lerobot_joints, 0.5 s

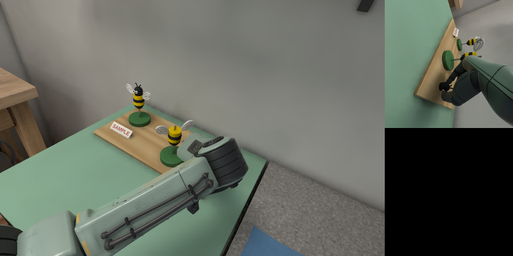R joints 22 38 65 45 -80 -113, 795 -128 39, 58 -9 -81, 16 99 0, 14, tips 19 33 149, 20 78 150, 8 52 89, -13 48 78. Torso joints 644. Base. Camera 403 -323 495, 68 43 -60, 60 -79 11
{"j1.pos": 21.7, "j2.pos": 38.2, "j3.pos": 65.4, "j4.pos": 44.5, "j5.pos": -80.2, "j6.pos": -113.1, "grip.pos": 12, "thumb_x.pos": 19.3, "thumb_y.pos": 32.5, "thumb_z.pos": 148.5, "index_x.pos": 20.4, "index_y.pos": 78.2, "index_z.pos": 149.7, "middle_x.pos": 7.9, "middle_y.pos": 52.3, "middle_z.pos": 88.7, "ring_x.pos": -13.3, "ring_y.pos": 48.4, "ring_z.pos": 77.7, "t1.pos": 643.8, "forward.pos": 0.0, "left.pos": 0.0, "turn_left.pos": 0.0}

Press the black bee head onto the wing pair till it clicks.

{"j1.pos": 21.7, "j2.pos": 38.2, "j3.pos": 65.4, "j4.pos": 44.5, "j5.pos": -80.2, "j6.pos": -113.1, "grip.pos": 10, "thumb_x.pos": 19.3, "thumb_y.pos": 34.1, "thumb_z.pos": 148.1, "index_x.pos": 20.3, "index_y.pos": 77.1, "index_z.pos": 149.3, "middle_x.pos": 7.8, "middle_y.pos": 51.7, "middle_z.pos": 89.2, "ring_x.pos": -13.3, "ring_y.pos": 48.4, "ring_z.pos": 77.4, "t1.pos": 643.8, "forward.pos": -0.1, "left.pos": 0.0, "turn_left.pos": 0.0}
